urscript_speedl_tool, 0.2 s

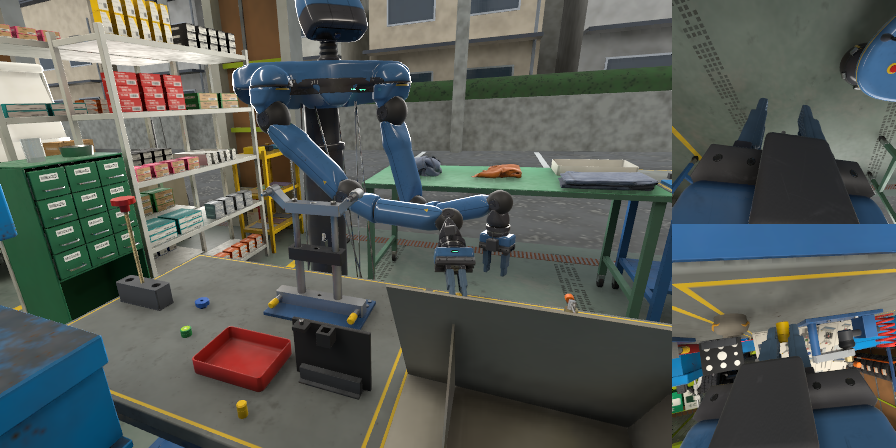R 277 452 783, -11 58 -81, 99 0 -14, 16. L 492 530 1067, 2 100 -2, -70 3 71, 44. Base. Camera 1231, -1 31 95, 100 4 0

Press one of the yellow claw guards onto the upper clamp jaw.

speedl(in_tool([-0.106, -0.051, -0.071, -0.23, 0.06, 0.06]), a=5) # right
rq_move(255) # right
speedl(in_tool([0.000, 0.000, 0.000, 0.00, 0.00, 0.00]), a=5) # left
rq_move(136) # left
set_base([0.000, 0.000, 0.00])
